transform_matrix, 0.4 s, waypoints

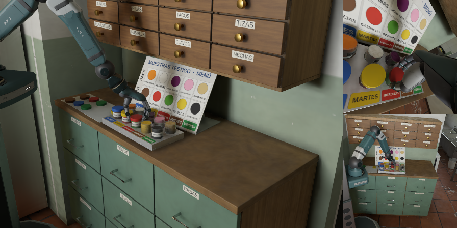R 564 230 919, 1 -2 -100, 91 42 0, 43, tips 15 16 124, 22 74 125, 3 74 124. Base. Camera 1117 -1047 1500, -28 88 -38, 95 30 0
matrix: -0.417 0.909 0.006 0.564 0.909 0.417 -0.020 0.230 -0.021 -0.003 -1.000 0.919; gripper: 0.043; thumb: 0.015 0.016 0.124; index: 0.022 0.074 0.125; middle: 0.003 0.074 0.124
base: 0.000 0.000 0.000

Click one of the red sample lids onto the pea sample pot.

matrix: -0.418 0.909 0.000 0.563 0.908 0.418 -0.022 0.230 -0.020 -0.010 -1.000 0.918; gripper: 0.054; thumb: 0.015 0.010 0.124; index: 0.022 0.080 0.125; middle: 0.003 0.080 0.124
base: 0.000 0.000 0.001
